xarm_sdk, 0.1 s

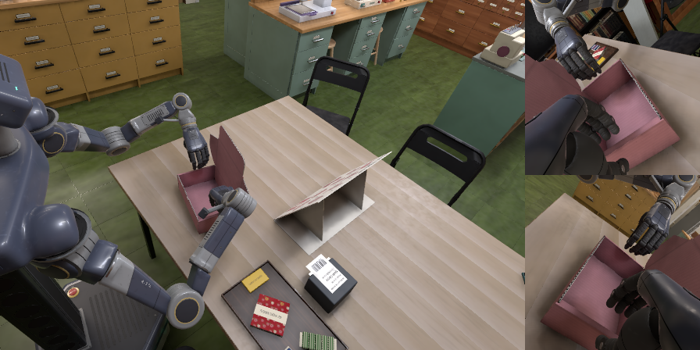R 502 -94 109, 2 13 -99, 7 99 13, 38, tips 15 21 124, 21 73 125, 4 73 125, -12 74 122, -27 76 109. L 521 156 106, 0 -15 -99, 7 99 -15, 33, tips 15 -23 125, 21 -71 125, 4 -71 126, -12 -71 122, -27 -73 110. Base. Camera 197 -702 992, 43 55 -71, 85 -52 11
right.set_servo_cartesian([502.3, -94.2, 108.8, 172.3, 0.4, 176.0])
right.set_gripper_position(333)
right.move_thumb(14.8, 20.6, 124.3)
right.move_index(20.9, 73.2, 125.1)
right.move_middle(4.0, 73.3, 124.8)
right.move_ring(-12.3, 74.0, 121.6)
right.move_little(-27.3, 76.2, 109.3)
left.set_servo_cartesian([521.4, 155.8, 106.2, -171.1, 0.5, 176.1])
left.set_gripper_position(293)
left.move_thumb(15.0, -22.8, 124.5)
left.move_index(21.0, -70.7, 125.4)
left.move_middle(3.6, -71.0, 125.5)
left.move_ring(-12.4, -71.1, 121.7)
left.move_little(-27.2, -73.3, 109.6)
base.move(0.0, 0.0, 0.0)

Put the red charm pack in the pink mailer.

right.set_servo_cartesian([492.5, -129.8, 119.9, 172.3, 0.3, 175.9])
right.set_gripper_position(440)
right.move_thumb(14.9, 14.4, 124.4)
right.move_index(20.9, 79.1, 125.1)
right.move_middle(4.0, 79.1, 124.8)
right.move_ring(-12.3, 79.9, 121.5)
right.move_little(-27.3, 81.9, 109.2)
left.set_servo_cartesian([521.0, 161.5, 103.2, -163.8, 2.3, 177.2])
left.set_gripper_position(276)
left.move_thumb(15.0, -24.0, 124.6)
left.move_index(21.1, -69.5, 125.4)
left.move_middle(3.6, -69.7, 125.5)
left.move_ring(-12.4, -69.5, 121.8)
left.move_little(-27.3, -72.0, 109.6)
base.move(0.1, -0.1, 0.0)
